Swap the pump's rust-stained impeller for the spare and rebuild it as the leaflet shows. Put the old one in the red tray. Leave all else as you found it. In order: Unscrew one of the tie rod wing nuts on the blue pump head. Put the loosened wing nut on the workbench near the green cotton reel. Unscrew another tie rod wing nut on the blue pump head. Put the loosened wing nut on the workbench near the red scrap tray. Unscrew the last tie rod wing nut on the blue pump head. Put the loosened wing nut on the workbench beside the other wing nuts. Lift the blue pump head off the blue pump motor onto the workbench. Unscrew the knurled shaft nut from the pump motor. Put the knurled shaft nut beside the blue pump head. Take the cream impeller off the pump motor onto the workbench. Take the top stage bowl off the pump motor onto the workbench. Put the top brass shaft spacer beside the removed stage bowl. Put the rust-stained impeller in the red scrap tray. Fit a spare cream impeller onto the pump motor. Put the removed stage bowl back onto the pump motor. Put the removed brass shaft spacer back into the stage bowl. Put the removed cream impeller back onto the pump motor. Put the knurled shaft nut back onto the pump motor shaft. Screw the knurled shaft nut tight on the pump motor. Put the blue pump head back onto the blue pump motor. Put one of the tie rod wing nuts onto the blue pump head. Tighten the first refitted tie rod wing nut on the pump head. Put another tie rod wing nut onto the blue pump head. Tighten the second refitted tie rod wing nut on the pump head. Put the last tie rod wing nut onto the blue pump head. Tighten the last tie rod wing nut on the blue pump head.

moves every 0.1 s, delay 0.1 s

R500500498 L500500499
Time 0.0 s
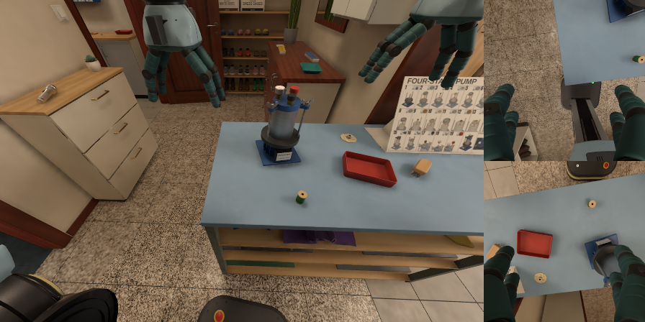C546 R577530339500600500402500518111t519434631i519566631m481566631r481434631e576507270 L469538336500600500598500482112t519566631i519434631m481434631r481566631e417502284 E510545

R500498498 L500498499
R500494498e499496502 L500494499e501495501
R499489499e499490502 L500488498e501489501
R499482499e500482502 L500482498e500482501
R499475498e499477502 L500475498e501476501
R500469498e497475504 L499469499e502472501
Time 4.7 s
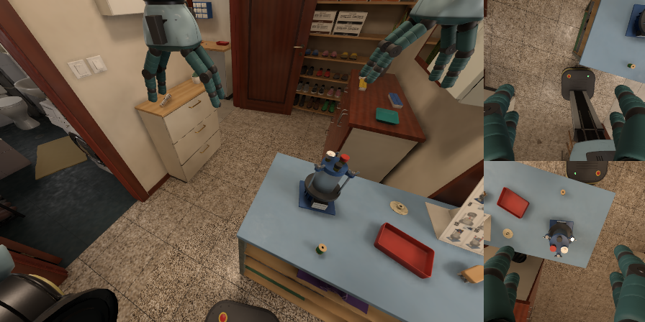C546 R577530339500600500402500518111t519434631i519566631m481566631r481434631e576507271 L469538336500600500598500482112t519566631i519434631m481434631r481566631e416502281 E510545

B499480583
B499481581
B499481578
B499482575
B499483570
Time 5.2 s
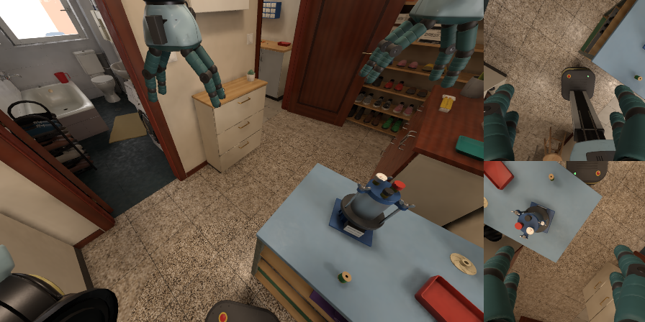C546 R577530339500600500402500518111t519434631i519566631m481566631r481434631e576507271 L469538336500600500598500482112t519566631i519434631m481434631r481566631e416502281 E510545

B499485563
B499487556
B499489549
B499491541
B499493531
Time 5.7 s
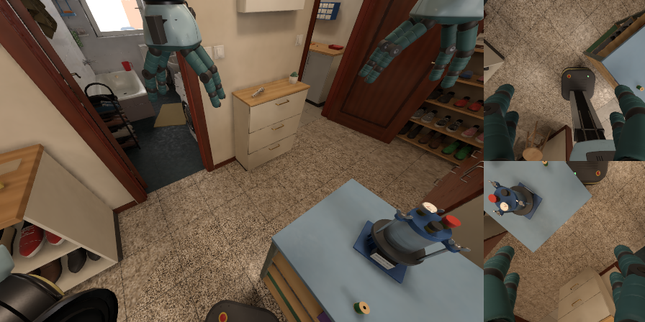C546 R577530339500600500402500518111t519434631i519566631m481566631r481434631e576507270 L469538336500600500598500482112t519566631i519434631m481434631r481566631e416502284 E510545

B499495522
B499497512
hold
hold
hold
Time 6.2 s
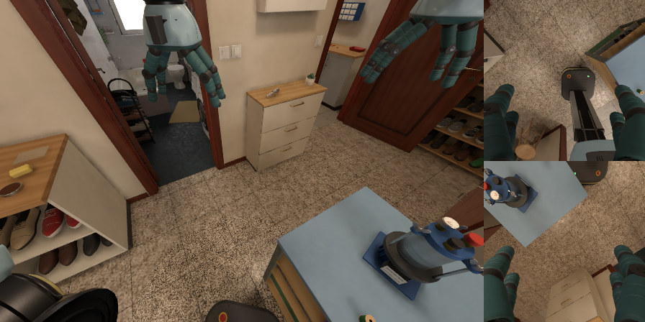C546 R577530339500600500402500518111t519434631i519566631m481566631r481434631e576507270 L469538336500600500598500482112t519566631i519434631m481434631r481566631e417502284 E510545

hold
E494500
E475502
E445504
E411507
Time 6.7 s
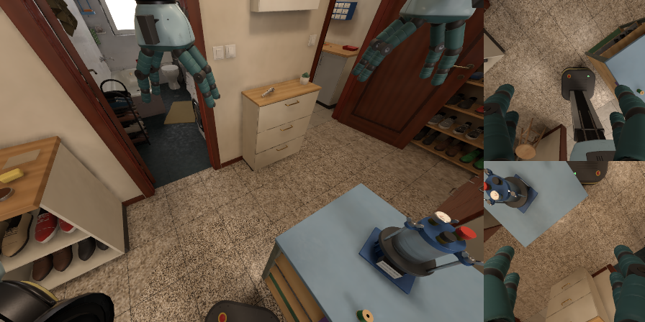C546 R572529343500600500401500513111t519434631i519566631m481566631r481434631e574507273 L464538335500600500599500487112t519566631i519434631m481434631r481566631e414502280 E507545

E382508
E361510
E351510
E354510
E370509
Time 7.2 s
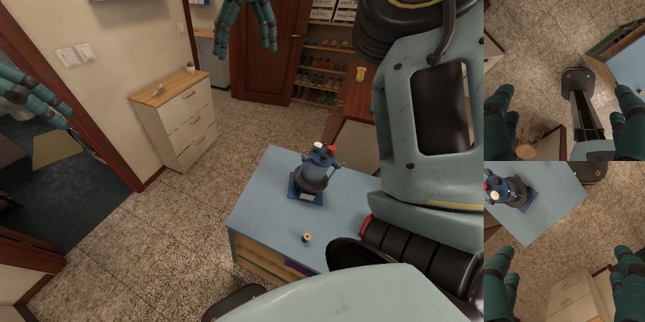C548 R489529367500600500413500450111t519434631i519566631m481566631r481434631e534506313 L409537294500600500587500550112t519566631i519434631m481434631r481566631e403501220 E470548

E396508
E431505
hold
hold
hold
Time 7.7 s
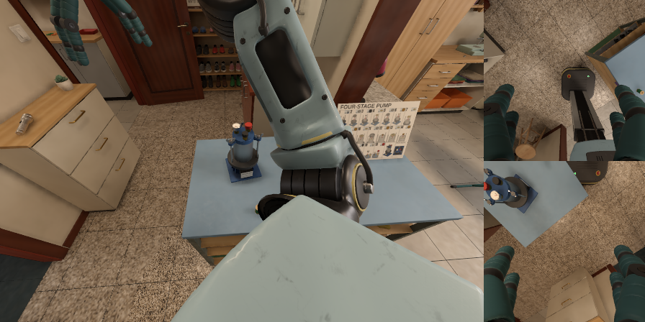C550 R432528350500600500444500417111t519434631i519566631m481566631r481434631e495505321 L391536250500600500556500583112t519566631i519434631m481434631r481566631e418501181 E444550

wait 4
R501500498
R498503496498498502500
R492508492494494504500
R484514487489489508500
R477519480484485512500
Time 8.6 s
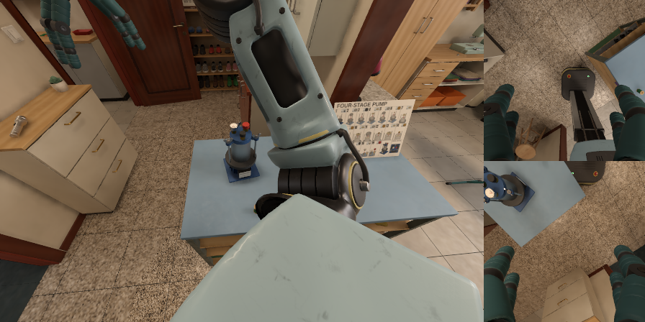C550 R428530348497600495449494414111t519434631i519566631m481566631r481434631e494506323 L391536249500600500555500583112t519566631i519434631m481434631r481566631e418501180 E443550

R470522472479481517500
R465520462474478522500
R462513454469477528500
R462501447464477534500
R464485444459479540500
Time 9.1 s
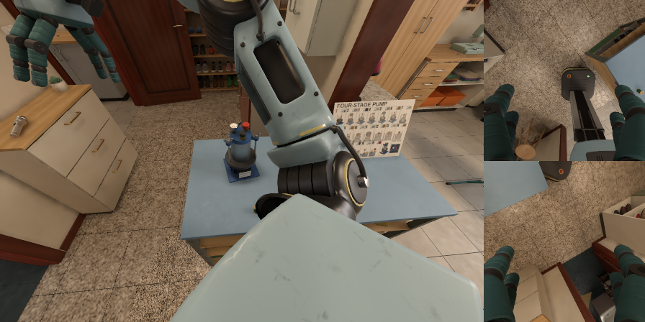C550 R415537335479591464477459412111t519434631i519566631m481566631r481434631e495511329 L391536249500600500555500583112t519566631i519434631m481434631r481566631e418501180 E443550

R470465446454483545500
R479443454449488549500
R490426468444494549500
R501419486437500545500e520557535
R509427504432502534500e517564530
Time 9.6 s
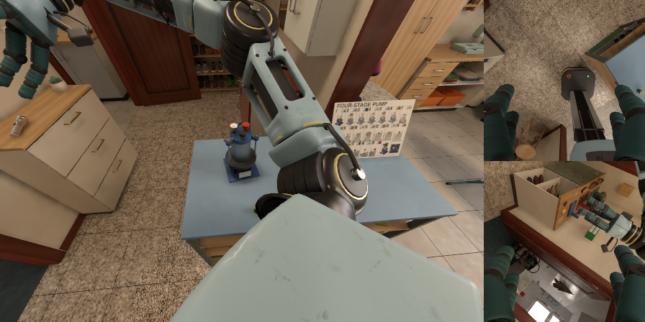C550 R404516314451519415537416460111t519434631i519566631m481566631r481434631e502528344 L391536249500600500555500583112t519566631i519434631m481434631r481566631e418501180 E443550

R512448519430501520500e512569524
R509473531429498506500e506570517
R504498540429494496500e505572510 Le499500502
R500518550428491490500e506572504
R499536560427490487500e510576498
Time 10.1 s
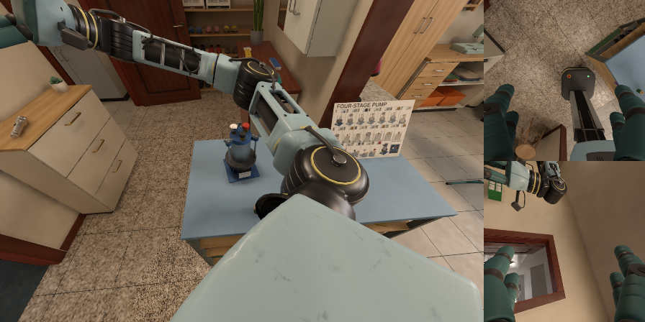C550 R406503323453444432548419533111t519434631i519566631m481566631r481434631e506549350 L391537249500600500555500583112t519566631i519434631m481434631r481566631e418501180 E443550

R498552568426490484500e515574494
R499568574427492482500e522571490
R499582576431498477500e532566487
R496578562449508468500e538549489
R494556532482516460500e538525496
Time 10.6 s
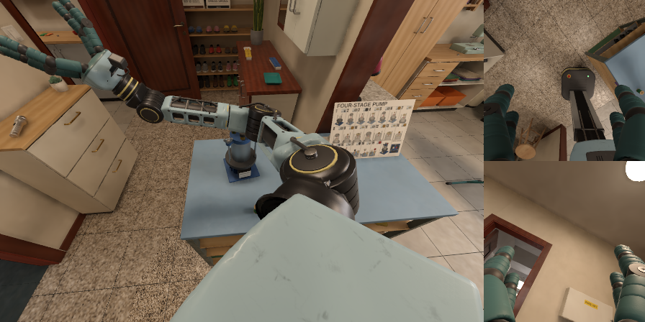C550 R405523352439421497529475592111t519434631i519566631m481566631r481434631e513576349 L391536249500600500555500583112t519566631i519434631m481434631r481566631e418501180 E443550

R494526497518516457500e534500503
R498504467548511457500e528481509
R505499451565503459500e527468512
R515508450570494460500e526462512
R525526462563488458500e527460510
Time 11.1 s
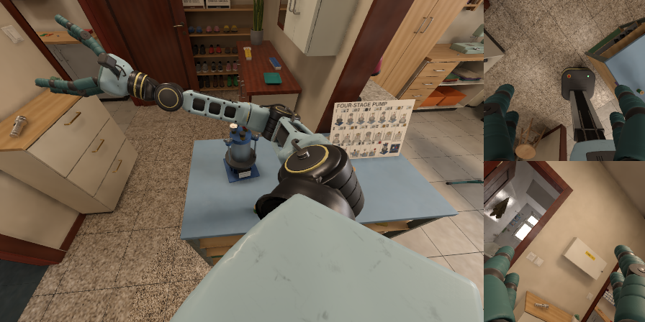C550 R402534350407464495522432570111t519434631i519566631m481566631r481434631e526578350 L391536249500600500555500583112t519566631i519434631m481434631r481566631e418501180 E443550

R535545484549486453500
R546562511531491447500
R559572538514501442500
R573574558501513439500e529471498
R586570570492525440500e529474496
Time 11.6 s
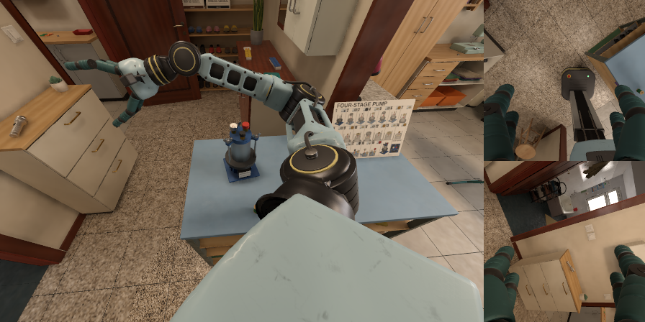C550 R417555349408535481460412527111t519434631i519566631m481566631r481434631e538563352 L391536249500600500555500583112t519566631i519434631m481434631r481566631e418501180 E443550

R598560573488534443500e527477495
R606549568486539447500e526483494
R609538559486542452500e523487492
R608528548487542457500e520490492
R602519537488541462500e518492492
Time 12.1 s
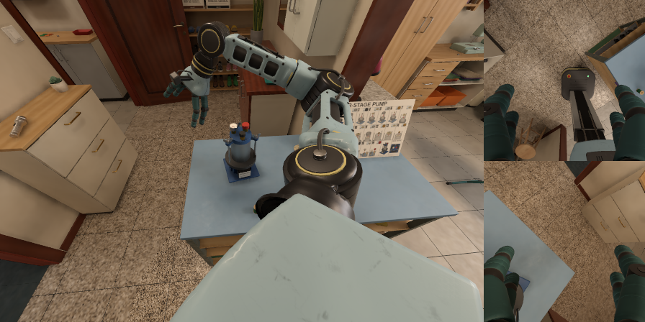C550 R455578375450587501434461564111t519434631i519566631m481566631r481434631e550555349 L391536249500600500555500583112t519566631i519434631m481434631r481566631e418501180 E443550

R594512526490538466500
R583507517491534471500
R570503511493529476500
R556501506494523481500
R542500503496518485500
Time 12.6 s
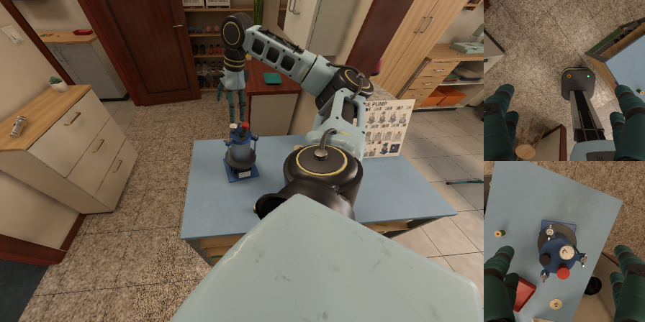C550 R491584385491600502465495594111t519434631i519566631m481566631r481434631e559552345 L391537249500600500555500583112t519566631i519434631m481434631r481566631e418501180 E443550

R529499501497512490500
hold
R508499499
R503499498500501498500
hold
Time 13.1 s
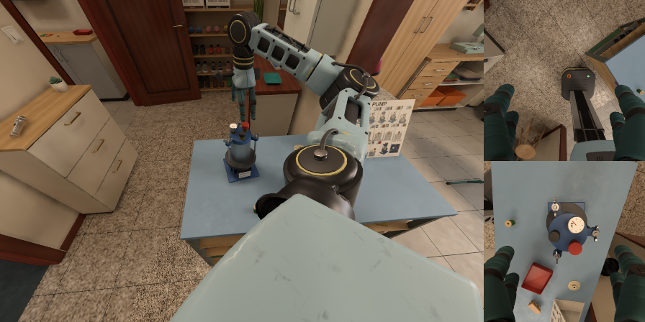C550 R499584385499600500475500597111t519434631i519566631m481566631r481434631e560552344 L391537249500600500555500583112t519566631i519434631m481434631r481566631e418501180 E443550

hold
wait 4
R500499497
hold
hold
hold
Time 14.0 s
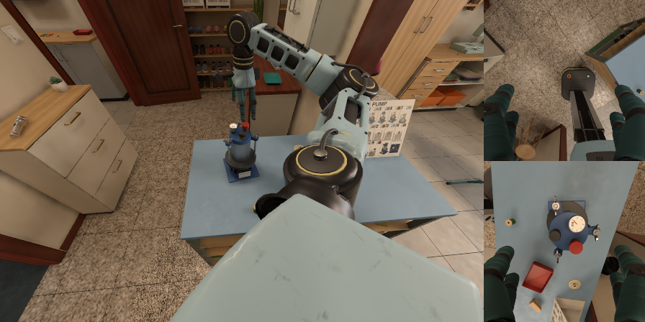C550 R499584385500600500475500597111t519434631i519566631m481566631r481434631e560552345 L391537249500600500555500583112t519566631i519434631m481434631r481566631e418501180 E443550

hold
R498497497501500499500t500511500i500489500m500489500r500511500
R496496496t500512500i500488500m500488500r500512500
R493497494502500498500t500511500i500489500m500489500r500511500
R492500493502500498500t500511499i500490499m500490499r500510499
R491502493503500497500t500511500i500489500m500489500r500511500
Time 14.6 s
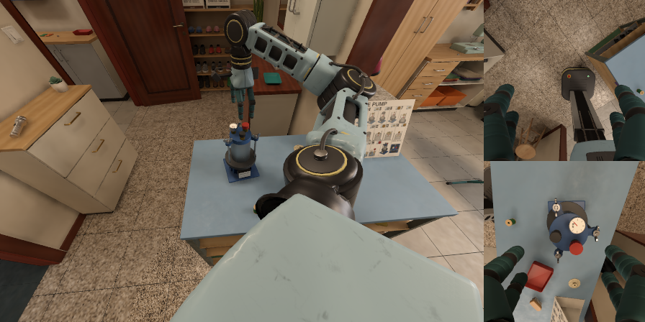C550 R497583384502600501475499597091t519447631i519554631m481554631r481446631e559552345 L391537249500600500555500583112t519566631i519434631m481434631r481566631e418501180 E443550

R491504493t500511500i500489500m500489500r500511500
R491505493503500497500t500512500i500488500m500488500r500512500
R491505493502500497500t500512500i500489500m500489500r500511500
R491506493502500497500t500512500i500489500m500489500r500511500
R491506493502500497500t500512500i500488500m500488500r500512500
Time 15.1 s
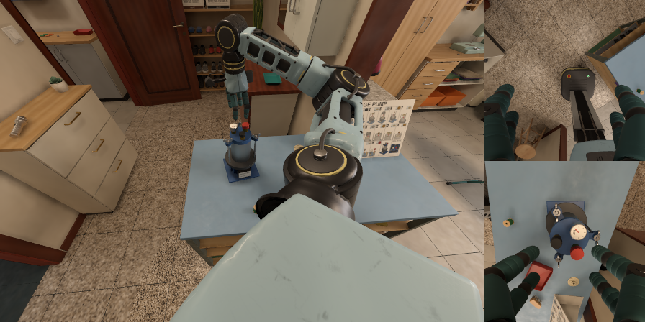C550 R494585382506600505475497597052t519467631i519536631m481536631r481464631e556553347 L391537249500600500555500583112t519566631i519434631m481434631r481566631e418501180 E443550

R492506493503500498500t500512500i500488500m500488500r500512500
R492506493503500498500t500512500i500488500m500488500r500512500
R492506494503500498500t500512500i500487500m500487500r500513500
R492506494502500497500t500506500i500487500m500487500r500513500
R492507494502500497500t500505500i500494500m500494500r500506500
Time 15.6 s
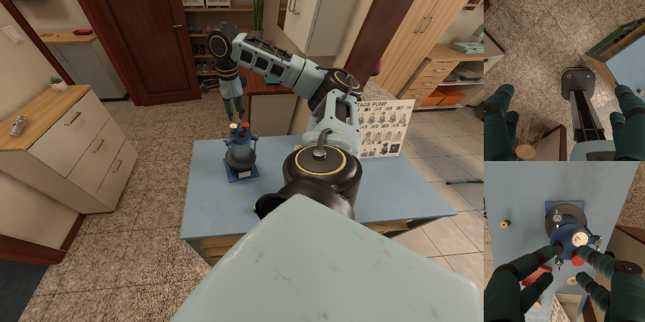C550 R490588380509599508475495597017t519485631i519518632m481518632r481482632e553554348 L391537249500600500555500583112t519566631i519434631m481434631r481566631e418501180 E443550

R493507494502500497500t500501499i500497499m500497499r500503499
R493508494503500498500t500508497i500491496m500491496r500509496
R493508494503500498500t500501500i500498500m500498500r500502500
R493508494503501498500t500505498i500491497m500491497r500510497
R494508495502500497500t500510496i500483493m500483493r500517493
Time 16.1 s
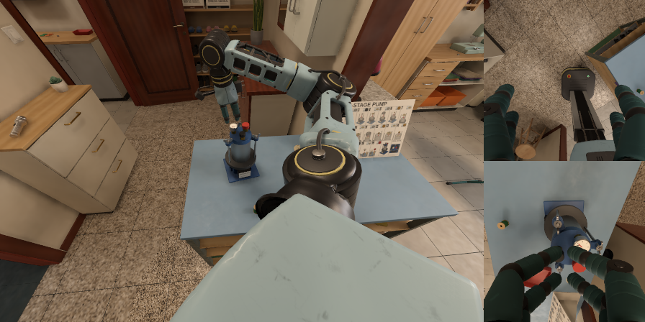C550 R488591379513599511475493596005t519489630i519511630m481511630r481489630e551555349 L391537249500600500555500583112t519566631i519434631m481434631r481566631e418501180 E443550

R494508495502500497500t500498501i500502501m500502501r500498501
R494508495502500497500
R494509495502500497500
R495509495502500498500
R495510495503500498500
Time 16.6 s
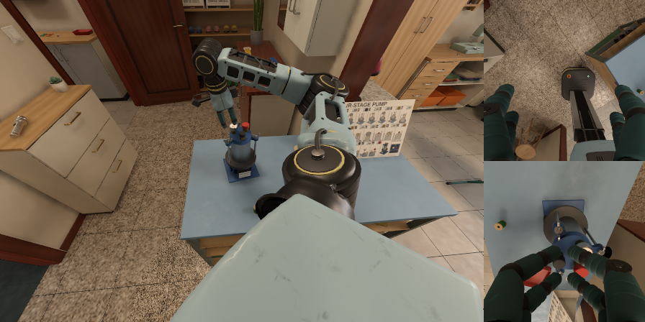C550 R485595377517598513475491596007t519488631i519512631m481512631r481488631e548557350 L391537249500600500555500583112t519566631i519434631m481434631r481566631e418501180 E443550

R496510496503500498500
R496510496502500498500
R497510497502500498500
R498510497
R498510497
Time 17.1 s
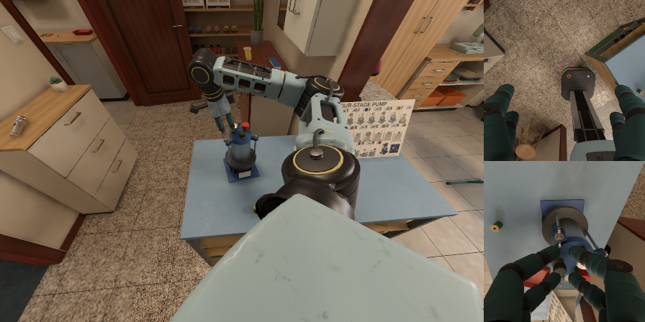C550 R484599377520597516474489596008t519488631i519512631m481512631r481488631e547558350 L391537249500600500555500583112t519566631i519434631m481434631r481566631e418501180 E443550

hold
R500504498
hold
hold
hold
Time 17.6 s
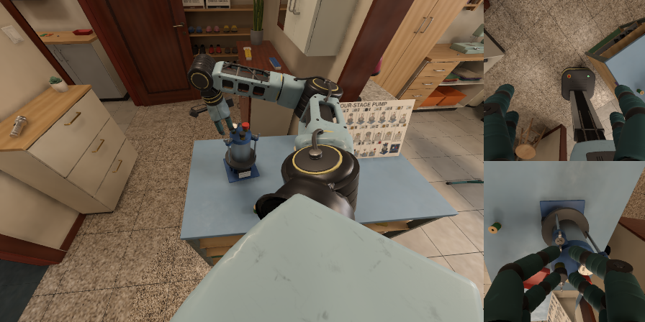C550 R483601376520597517474489596008t519488631i519512631m481512631r481488631e546559350 L391537249500600500555500583112t519566631i519434631m481434631r481566631e418501180 E443550

hold
R501508498
R501517498500499500500
R501525498
R501529498
R501527498
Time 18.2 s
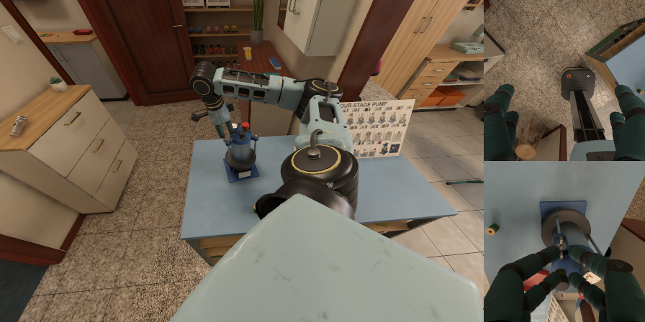C550 R483607376520597517474489596008t519488631i519512631m481512631r481488631e547559350 L391537249500600500555500583112t519566631i519434631m481434631r481566631e418501180 E443550

R501523499499496500500
R501515499495477496500
R500507499491456493500
R500502498487438490500
R500500498486430488500
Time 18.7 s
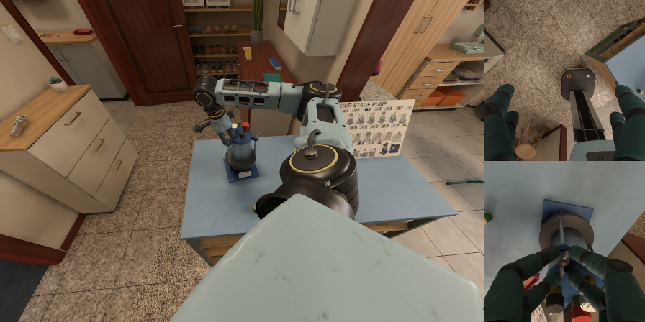C550 R483614376520597516441498581009t519488631i519513631m481512631r481487631e547561350 L391537249500600500555500583112t519566631i519434631m481434631r481566631e418501180 E443550

R500500498485427488500i500499500
R500499499485426487500
R500499499484425487500i500498500
R501499499484425487500i500497499r500502500
R501499498484425487500e499497501
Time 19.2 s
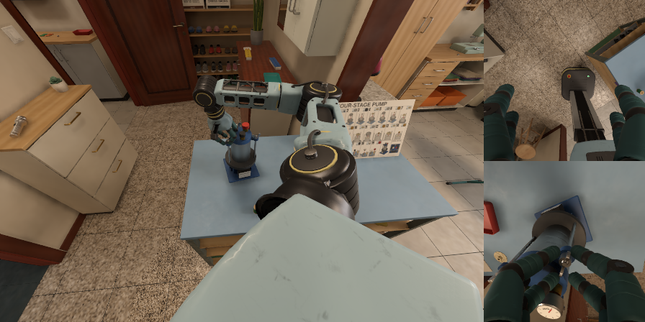C550 R483614376520597516402520504010t519488631i519515632m481513631r481486631e547561350 L391537249500600500555500583112t519566631i519434631m481434631r481566631e418501180 E443550

R501499498485425487500i500496499
R500499498485425488500i500495499r500503499
R501499498485425488500
R501499499485425487500
R501499499485425487500i500496498
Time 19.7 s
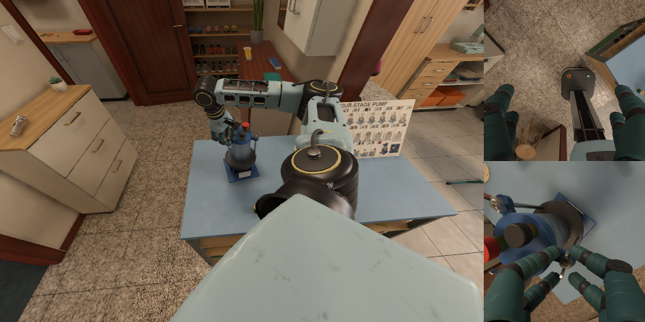C550 R483614376519597516460523411009t519488631i519513632m481513631r481487631e547560350 L391536249500600500555500583112t519566631i519434631m481434631r481566631e418501180 E443550

R500499499485425487500i500496498r500503499
R500499499485426487500
R500499499485426487500
R500497499486430488500
R500489498
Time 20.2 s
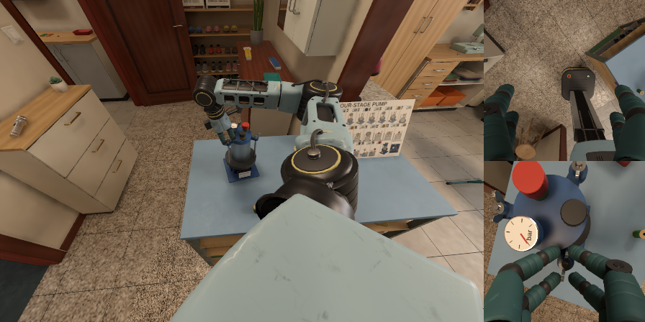C550 R483614376520597516556502417008t519488631i519512631m481513631r481488631e547560350 L391536249500600500555500583112t519566631i519434631m481434631r481566631e418501180 E443550

R500481498497483497500
R501481498504520504500
R501487498510549508500i500501500
R501494499514567511500i500503501r500499500e499497501
R500498499516575513500
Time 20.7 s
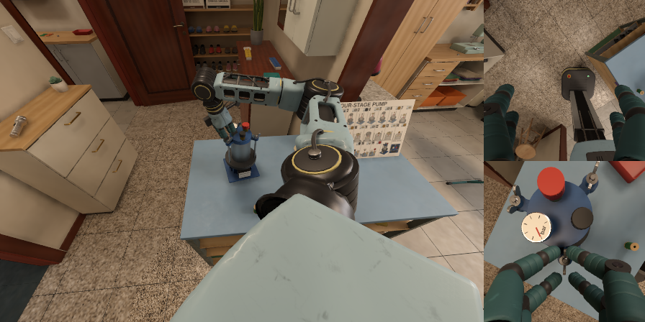C550 R483609376520597516538508408006t519488631i519511630m481513631r481489630e547559350 L391536249500600500555500583112t519566631i519434631m481434631r481566631e418501180 E443550

R500499499516578513500
R500499499516579514500
R501499498516580514500
R501499498516580514500
R501499498516580513500
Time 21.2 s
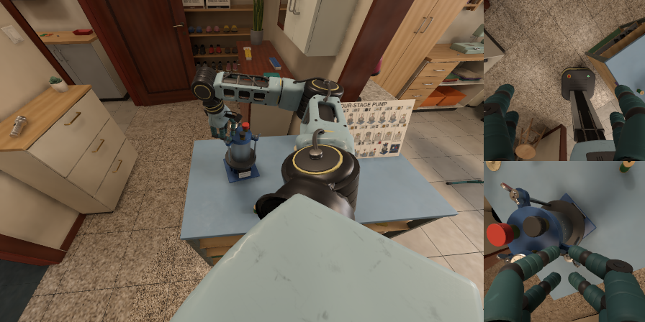C550 R483609376520597516445525420008t519488631i519512631m481513631r481488631e547559350 L391537249500600500555500583112t519566631i519434631m481434631r481566631e418501180 E443550

R500499499516580513500
R500499499517579513500
R500500499517579513500
R501499498517579514500
R501501498516577513500
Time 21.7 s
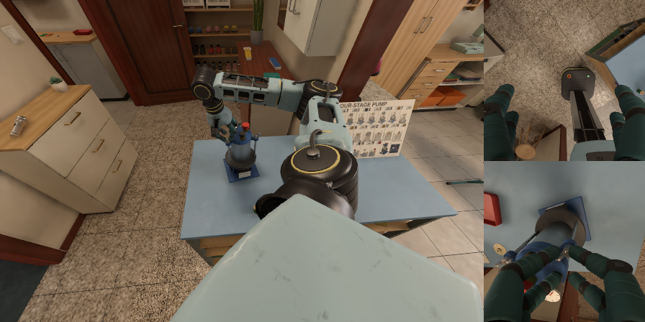C550 R483609376520597517403518516008t519488631i519512631m481513631r481488631e547560350 L391537249500600500555500583112t519566631i519434631m481434631r481566631e418501180 E443550

R501509498513562511500
R500517499508539507500
R500517499500502501500
R500511499493467495500e498499501
R501504498488443491500
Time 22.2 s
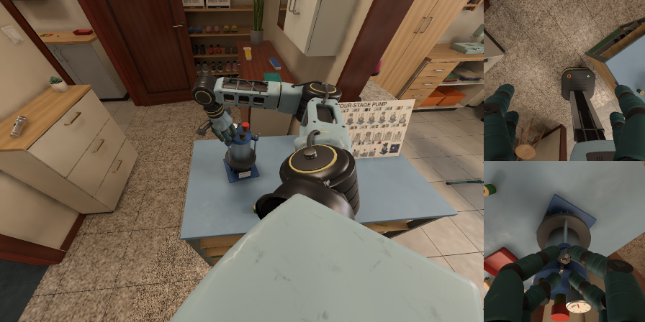C550 R483613376520597516423506563009t519488631i519514631m481513631r481487631e547561350 L391537249500600500555500583112t519566631i519434631m481434631r481566631e418501180 E443550

R501501498486431489500
R501501498485427488500i500498500r500500501
R501500499485425487500
R501500499485425487500
R500499499485425487500i500496499
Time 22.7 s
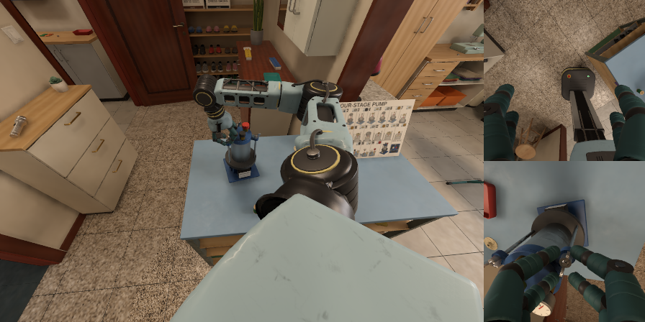C550 R483614376520597516407524472010t519488631i519515632m481513631r481486632e547560350 L391536249500600500555500583112t519566631i519434631m481434631r481566631e418501180 E443550

R500499499485426487500r500502499
R501499498485426487500
R501499498485426487500i500495498r500503499
R501499498485426488500
R501499499484426488500
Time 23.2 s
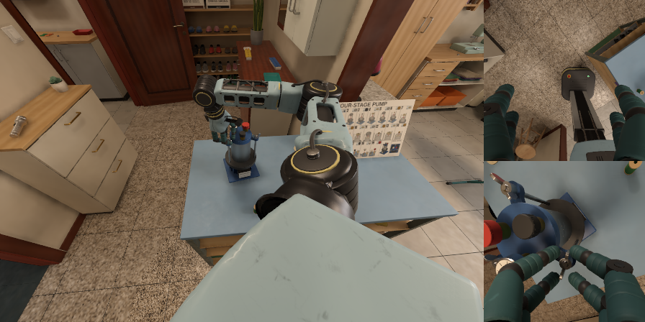C550 R483614376520597517479521404009t519488631i519513631m481513631r481487631e547560350 L391536249500600500555500583112t519566631i519434631m481434631r481566631e418501180 E443550

R500499499484425487500r500503499
R500499499485425487500i500496499e499497501
R500499499486429488500
R500499498490448492500
R500499498494469495500
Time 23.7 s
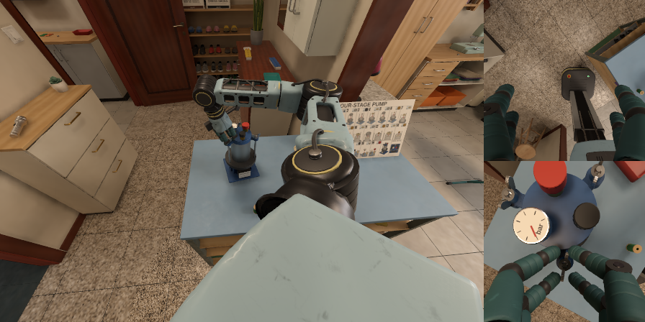C550 R483614376520597516563500422008t519488631i519512631m481513631r481488631e547560350 L391537249500600500555500583112t519566631i519434631m481434631r481566631e418501180 E443550

hold
hold
Ri500498499
hold
R500497499500501500500
R501489499501506501500
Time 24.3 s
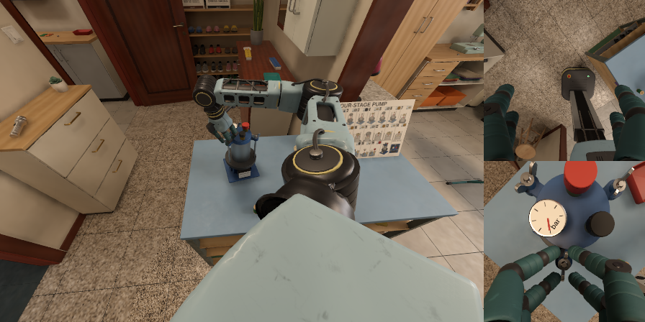C550 R483614376520597516576495436007t519488631i519512631m481513631r481488631e547559350 L391537249500600500555500583112t519566631i519434631m481434631r481566631e418501180 E443550

R501481499503514502500
R501481498507534506500i500499499
R501487498511554509500i500502500r500499500
R501494498514569512500i500502501
R500498499516575512500i500502501
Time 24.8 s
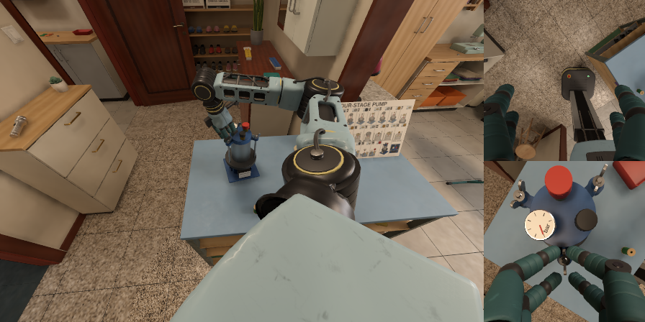C550 R483609376520597516555503416006t519488631i519510630m481513631r481489631e547559350 L391537249500600500555500583112t519566631i519434631m481434631r481566631e418501180 E443550

R500499499516578513500
R500499499516579513500
R501499498516580513500
R500499499517580513500
R501499498517580513500
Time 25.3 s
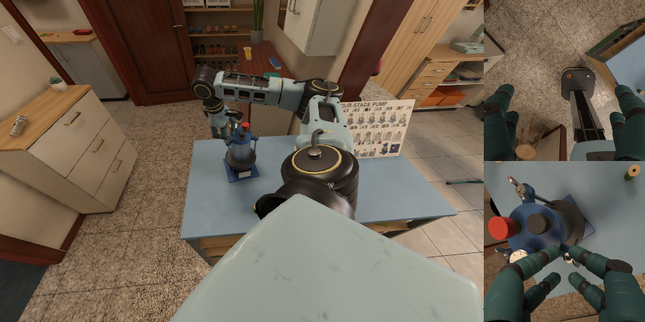C550 R483608376520597516445525420008t519488631i519512631m481513631r481488631e547559350 L391537249500600500555500583112t519566631i519434631m481434631r481566631e418501180 E443550

R500499499517579513500e499498501
R500499499517579514500
R500499499517579514500
R501499498516580514500
R501501498516577513500
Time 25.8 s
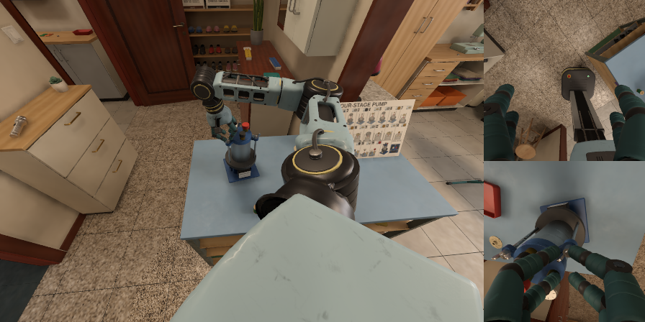C550 R483608376520597517402520505008t519488631i519512631m481513631r481488631e547559350 L391537249500600500555500583112t519566631i519434631m481434631r481566631e418501180 E443550

R501509498513562511500
R500518499508539507500
R500517499500501501500
R500511499493467495500
R501504498489443491500
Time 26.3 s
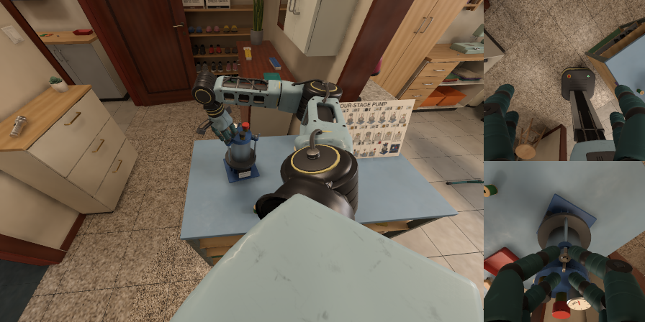C550 R483613376520597516426504568008t519488631i519512631m481513631r481488631e547560350 L391537249500600500555500583112t519566631i519434631m481434631r481566631e418501180 E443550

R501501498486432489500
R501500498485428488500
R501499499485426487500
R500499499485426487500r500501500
R500499499485425487500i500497499
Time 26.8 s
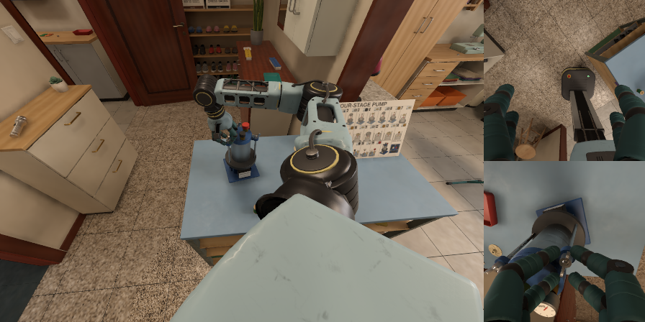C550 R483614376520597516404523482010t519488631i519515632m481513631r481487631e547560350 L391537249500600500555500583112t519566631i519434631m481434631r481566631e418501180 E443550

R500499498485426487500
R501499498485425488500i500496499r500502500
R501499498485426488500e499496501
R501499498484426487500i500495498
R500499499485426487500r500503499
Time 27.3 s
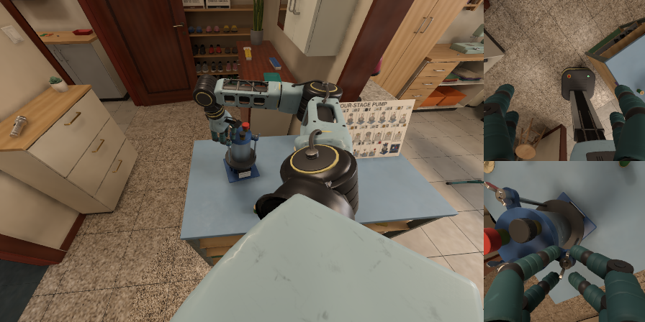C550 R483614376520597516470522407009t519488631i519514632m481513631r481486632e547560350 L391537249500600500555500583112t519566631i519434631m481434631r481566631e418501180 E443550

R500499499485425487500i500496499
R500499499485425488500
R501497499486430488500r500503499
R501489498
R501481498497483497500
